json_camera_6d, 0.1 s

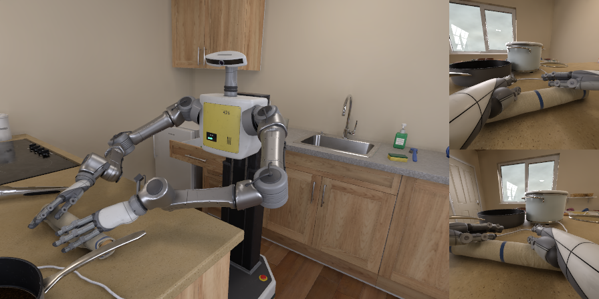R -472 233 847, 34 90 -27, -61 0 -79, 39, tips 31 105 101, 29 155 104, 5 165 110, -19 156 106. L -392 249 803, -62 65 43, 57 -1 82, 39, tips 30 -105 101, 29 -155 104, 5 -166 110, -18 -152 111. Base. Camera 1400, 4 -96 -28
{"right": {"position": [-0.472, 0.233, 0.847], "rotation": [0.714, -0.436, -0.547, -0.610, -0.004, -0.792], "gripper": 0.039, "thumb": [0.031, 0.105, 0.101], "index": [0.029, 0.155, 0.104], "middle": [0.005, 0.165, 0.110], "ring": [-0.019, 0.156, 0.106]}, "left": {"position": [-0.392, 0.249, 0.803], "rotation": [-0.543, -0.757, 0.363, 0.565, -0.010, 0.825], "gripper": 0.039, "thumb": [0.030, -0.105, 0.101], "index": [0.029, -0.155, 0.104], "middle": [0.005, -0.166, 0.110], "ring": [-0.018, -0.152, 0.111]}, "base": [0.000, 0.000, 0.000]}

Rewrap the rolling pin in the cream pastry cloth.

{"right": {"position": [-0.481, 0.237, 0.837], "rotation": [0.712, -0.437, -0.549, -0.612, -0.005, -0.791], "gripper": 0.039, "thumb": [0.031, 0.105, 0.101], "index": [0.029, 0.155, 0.105], "middle": [0.005, 0.165, 0.110], "ring": [-0.019, 0.157, 0.103]}, "left": {"position": [-0.401, 0.253, 0.792], "rotation": [-0.544, -0.758, 0.360, 0.563, -0.011, 0.827], "gripper": 0.040, "thumb": [0.031, -0.105, 0.101], "index": [0.029, -0.154, 0.105], "middle": [0.005, -0.165, 0.110], "ring": [-0.019, -0.156, 0.104]}, "base": [0.000, 0.000, 0.000]}
